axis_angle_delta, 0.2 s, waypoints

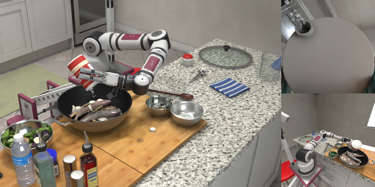R 614 -380 243, -78 -60 18, 59 -61 53, 81. Camera 1673 -1288 955, -55 67 -50, 77 64 2

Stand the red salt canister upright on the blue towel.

position: -3.7 -0.7 3.2; rotation: -0.32 -0.12 -0.94 0.2; gripper: 7.1
